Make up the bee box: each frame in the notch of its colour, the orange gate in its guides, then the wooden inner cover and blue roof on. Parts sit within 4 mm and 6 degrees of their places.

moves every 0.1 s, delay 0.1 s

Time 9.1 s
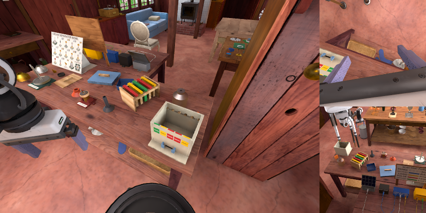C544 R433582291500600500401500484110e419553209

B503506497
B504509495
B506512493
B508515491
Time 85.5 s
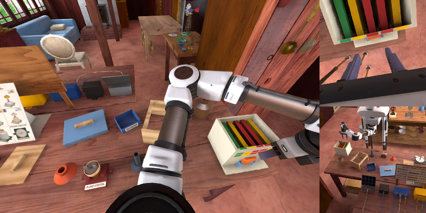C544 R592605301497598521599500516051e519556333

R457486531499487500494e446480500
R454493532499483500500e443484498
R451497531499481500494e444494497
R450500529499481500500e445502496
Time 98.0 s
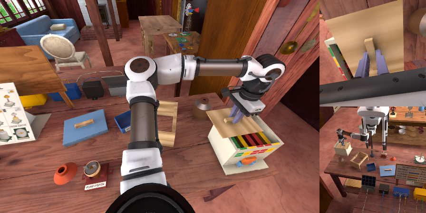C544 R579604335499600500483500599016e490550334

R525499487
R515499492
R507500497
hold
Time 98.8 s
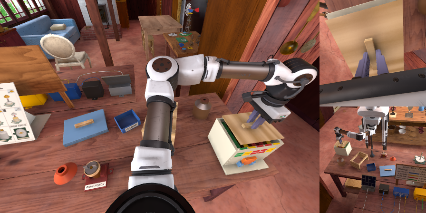C544 R591604328500600500486500599016e502550334

R500514500
R500514500
R500514500e500503501
R500513500
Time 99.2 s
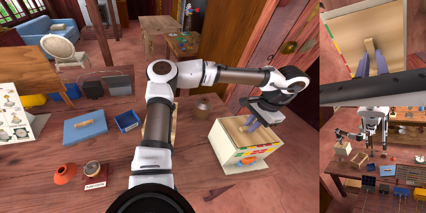C544 R591610328500600499486501599016e502552335

R500511500
R500509500500500500521
R500506500
R500502500
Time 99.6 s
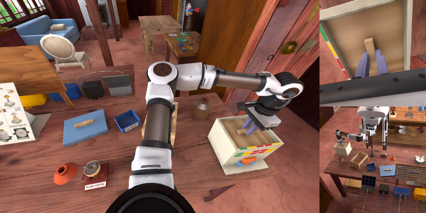C544 R591614328500600499486500599016e502554335

hold
hold
hold
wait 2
R500488500
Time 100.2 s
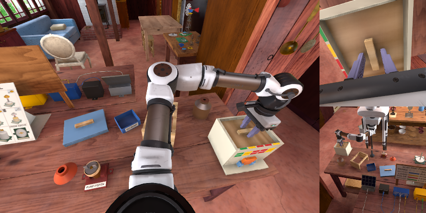C544 R591614328500600499486500599037e502554335

R497476500
R482470503e482484496
R465472506e465484495
R452480508500499500500e452490494
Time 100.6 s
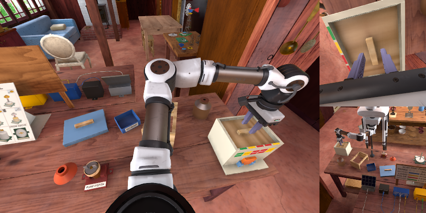C544 R588606329499600500486500599037e499551334

R446490508500498500500e447497493
R444496509500497500500e445500490
R444499509499497500500e446503487
R444500509499497501500e447505484
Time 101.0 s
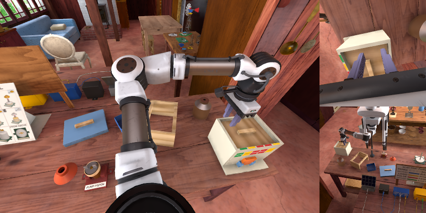C544 R566601333500600500483500599037e476548331

R444500509500498501500e448505480
R444500509500498501500e450507477
R444500509500497500500e452509474
R444500509500497500500e455510472
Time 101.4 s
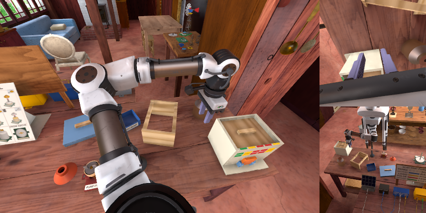C544 R541600337500600500480500598037e453550323

R444500509500497500500e457510469
R444500509500497501500e461510468
R444500509500497501500e465510467
R444501509e468510466
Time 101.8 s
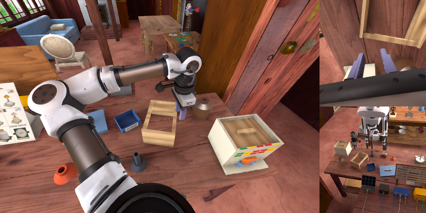C544 R517600341501600500475500597037e434555310

R444501509500498500500e471508464
R444500509500497500500e475495459
R443500509500497501500e479493460
R443499509500497501500e483500466
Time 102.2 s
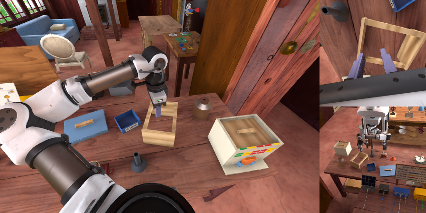C544 R493601344501600500472500596037e420558294

R444500510500497500500e485507471
R444500510500497500500e488504473
R444500509500497501500e492492472
R444500508500497501500e494491475
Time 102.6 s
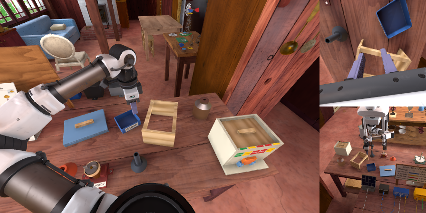C544 R468600349501600500467501595037e413559280

R444500508e495499482
R444500509500498500500e495504486
R443500509500497500500e496505489
R444500509500497501500e497505492
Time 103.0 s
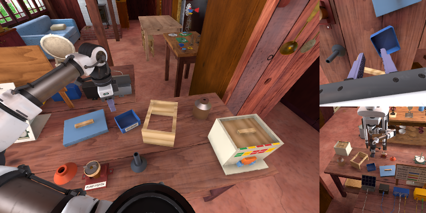C544 R444600353501600499464501593037e411558271

R444500509501497501500e499502498
R444502510501497501500e499504499
R444505509500497501500e500505504
R446511509500498501500e500508507
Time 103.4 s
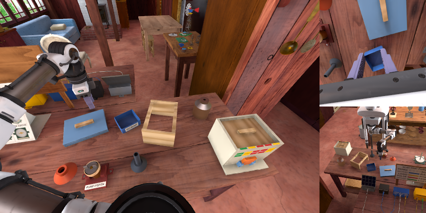C544 R419601357501600500460501592037e410560270

R450518509500498501500e500511509
R461532507500498500500e499516508
R473544505e498521505
R486548503e497524501
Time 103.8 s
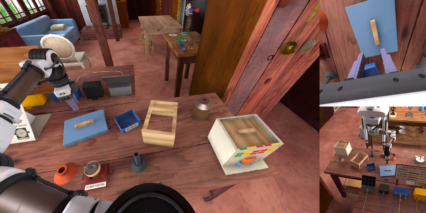C544 R398609360502600499457501590037e410565273

R496544502501500501500e497523499
R500533500e498515496
R501521500
R501509500
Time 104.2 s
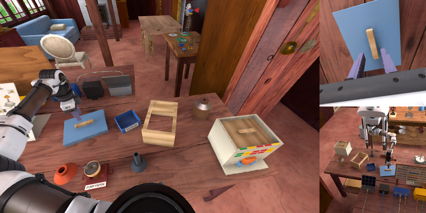C544 R395627361501600500457501590037e409573273

hold
R500500500
hold
R500502500
R500510501
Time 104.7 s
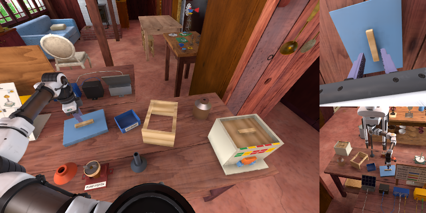C544 R395630361501600500457500590037e409574273

R500519501
R500523501
R500523500
R500518500
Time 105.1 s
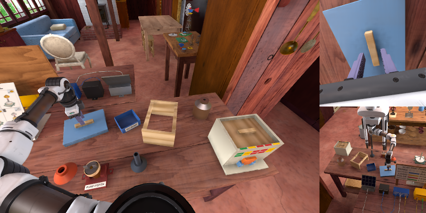C544 R395636361501600500457501590037e409578273

R500512500
R500506500
hold
hold
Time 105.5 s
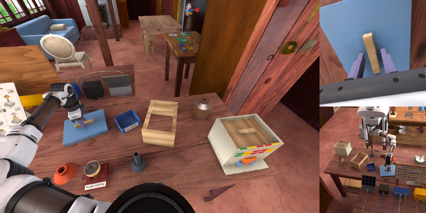C544 R395642361501600500457500590037e409582273

R500500500500500500494
hold
hold
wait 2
R500500500500500500494
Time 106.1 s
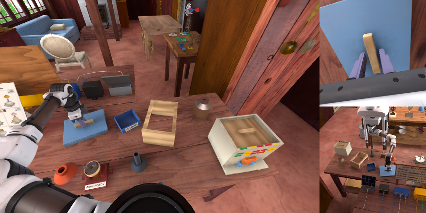C544 R395642361501600500457500590031e409582273

hold
R500500500500500500494
hold
R500500500500500500494
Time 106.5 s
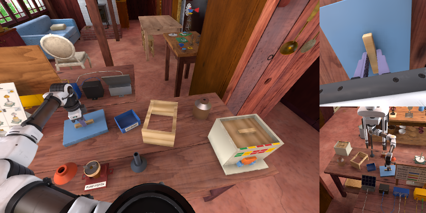C544 R395642361501600500457500590019e409582273

hold
R500500500500500500494
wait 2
R500489500
R500476500e499485501
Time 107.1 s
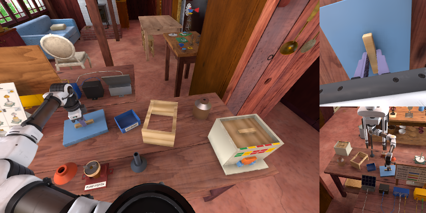C544 R395642361501600500457501590019e409582273

R501461499e500476499
R502451499e501473500
R507446499e502473500
R513445499e503472500
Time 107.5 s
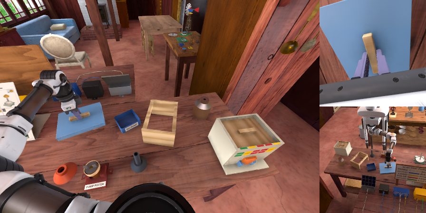C544 R396624361501600500457500590019e409572273

R523449497500501500500
R533455495500503500500
R542465493
R549476492499502499500e501486494
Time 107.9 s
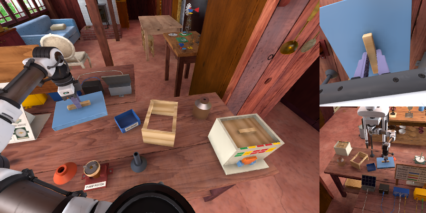C544 R407603359500600500459500591019e410562271

R554486492499503499500e501489496
R556494491500503500500e501493499
R557499491500503500500e501498501
R557500491500503499500e502496504
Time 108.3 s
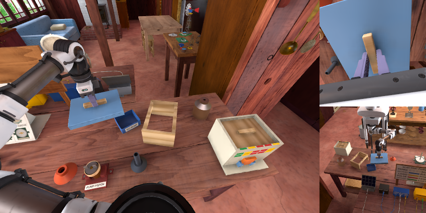C544 R430598355500600500462500593019e410558270

R558500491e504494509
R558500491500502499500e505495513
R558501492500503499500e506495516
R558501492500503499500e508493520
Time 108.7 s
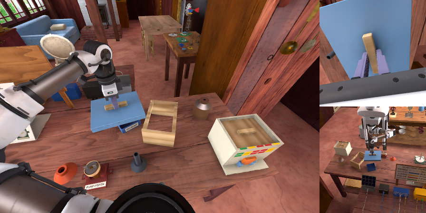C544 R455598351500600500466500594019e412556273

R557500491500503500500e510492523
R557499491500503500500e513491526
R557500491500503499500e515492528
R557500491499503499500e518490530
